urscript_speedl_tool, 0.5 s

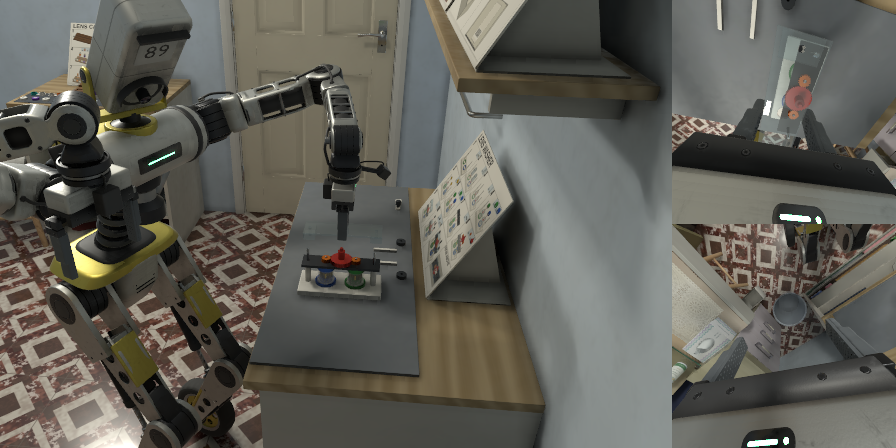R -343 459 709, 0 100 0, 49 0 87, 110. L 29 624 1075, 0 100 0, -8 0 -100, 54. Base. Camera 1539, 1 50 87, 100 -2 0

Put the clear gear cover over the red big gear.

speedl(in_tool([0.000, 0.000, 0.000, 0.00, 0.00, 0.00]), a=5) # right
rq_move(0) # right
speedl(in_tool([0.000, 0.049, 0.019, 0.00, 0.00, 0.00]), a=5) # left
rq_move(153) # left
set_base([0.000, 0.000, 0.000])
